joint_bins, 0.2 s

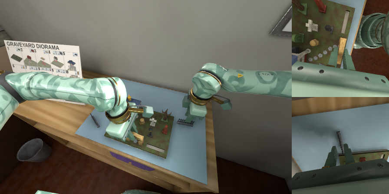R joints 105 38 -103 114 -120 95 -37, 453 -143 873, 0 0 -100, -100 10 0, 21. L joints 90 38 -86 135 112 -97 23, 341 77 890, -5 -22 -97, -98 21 0, 15. Torso joints 249. Base. Camera 183 10 1282, 66 8 -74, 12 -99 0

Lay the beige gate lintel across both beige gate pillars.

119 127 124 125 121 120 132 48 127 126 126 127 127 127 129 0 128 128 128 128
